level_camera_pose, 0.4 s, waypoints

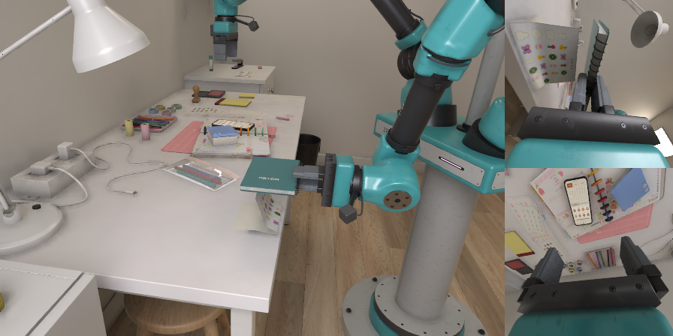R -83 153 1261, 0 100 0, -28 0 -96, 94. L 100 317 671, -99 0 17, 0 -100 1, 13. Camera 420, 1 41 91, 100 -2 0
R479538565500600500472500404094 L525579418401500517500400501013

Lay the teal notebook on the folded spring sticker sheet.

L524590418401500517500400501008
